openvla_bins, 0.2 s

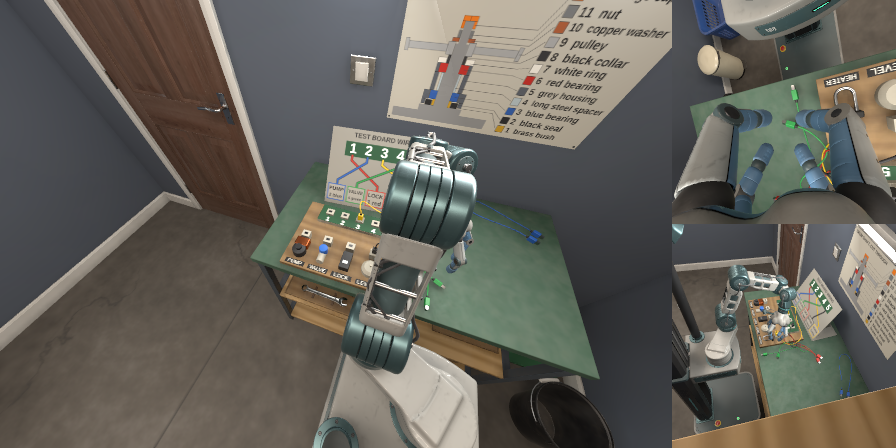R 289 94 606, 15 86 49, -16 -47 87, 50, tips 0 -35 158, 34 0 157, 0 35 157, -34 0 157. Base. Head 20 52. Camera 707, 0 -61 -79

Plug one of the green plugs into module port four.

132 127 129 113 100 103 80 128 128 128 128 128 128 128 128 128 128 128 128 128 128 128 128 128
